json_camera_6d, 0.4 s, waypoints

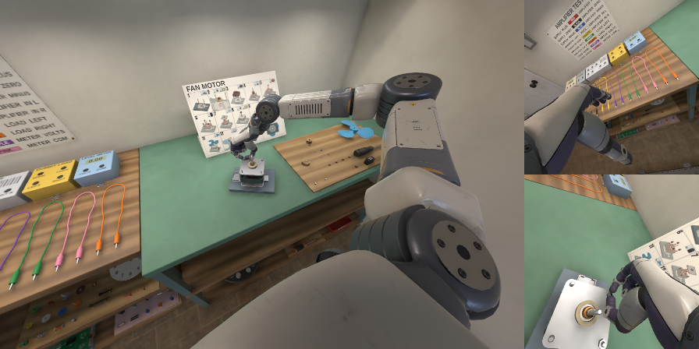R -68 -58 669, 6 74 66, -95 -16 26, 0, tips 17 35 107, 19 55 108, 7 45 63, -10 43 56, -22 42 51. L -518 190 130, 0 69 73, 59 59 -55, 96, tips 15 12 123, 21 -106 124, 4 -106 125, -13 -107 122, -28 -104 102. Base. Camera 529, 0 -69 -73
{"right": {"position": [-0.068, -0.058, 0.669], "rotation": [-0.298, 0.649, -0.700, -0.952, -0.155, 0.262], "gripper": 0.000, "thumb": [0.017, 0.035, 0.107], "index": [0.019, 0.055, 0.108], "middle": [0.007, 0.045, 0.063], "ring": [-0.010, 0.043, 0.056], "little": [-0.022, 0.042, 0.051]}, "left": {"position": [-0.518, 0.190, 0.130], "rotation": [0.807, -0.430, 0.404, 0.590, 0.587, -0.554], "gripper": 0.096, "thumb": [0.015, 0.012, 0.123], "index": [0.021, -0.106, 0.124], "middle": [0.004, -0.106, 0.125], "ring": [-0.013, -0.107, 0.122], "little": [-0.028, -0.104, 0.102]}, "base": [0.000, 0.000, 0.000]}

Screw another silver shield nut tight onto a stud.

{"right": {"position": [-0.068, -0.057, 0.670], "rotation": [-0.273, 0.655, -0.705, -0.960, -0.136, 0.246], "gripper": 0.000, "thumb": [0.016, 0.035, 0.107], "index": [0.019, 0.054, 0.108], "middle": [0.007, 0.045, 0.063], "ring": [-0.010, 0.043, 0.056], "little": [-0.021, 0.041, 0.051]}, "left": {"position": [-0.518, 0.190, 0.130], "rotation": [0.807, -0.430, 0.405, 0.590, 0.587, -0.554], "gripper": 0.096, "thumb": [0.015, 0.012, 0.123], "index": [0.021, -0.106, 0.124], "middle": [0.004, -0.106, 0.125], "ring": [-0.013, -0.107, 0.122], "little": [-0.028, -0.104, 0.102]}, "base": [0.000, 0.000, 0.000]}
